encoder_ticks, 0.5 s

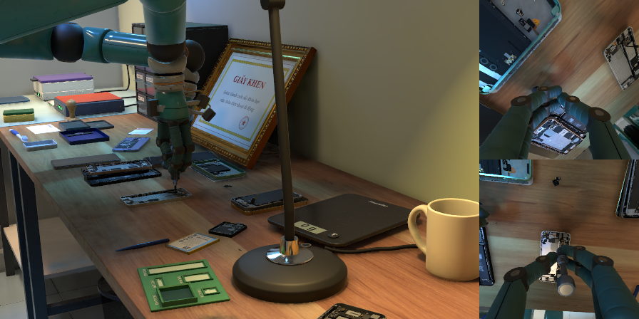R joints 131 49 -110 100 106 -62 152, 505 -80 68, 1 0 -100, 14 -99 0, 4, tips 0 -10 145, 12 10 146, -12 12 146. L joints 103 39 -73 67 -78 90 -89, 549 66 34, -28 -12 -95, -70 -65 29, 0, tips 0 6 145, 12 -4 146, -12 -3 146. Torso joints 381. Base. Camera 71 -1256 391, 43 87 -25, 89 -45 -2
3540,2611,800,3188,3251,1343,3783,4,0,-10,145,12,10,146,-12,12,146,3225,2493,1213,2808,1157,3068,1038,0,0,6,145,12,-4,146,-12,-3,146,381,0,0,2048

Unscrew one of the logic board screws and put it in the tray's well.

3546,2604,783,3185,3257,1358,3780,0,0,3,139,12,3,143,-12,-2,140,3224,2492,1212,2806,1157,3068,1037,0,0,4,144,12,-2,145,-12,-2,146,382,0,0,2048
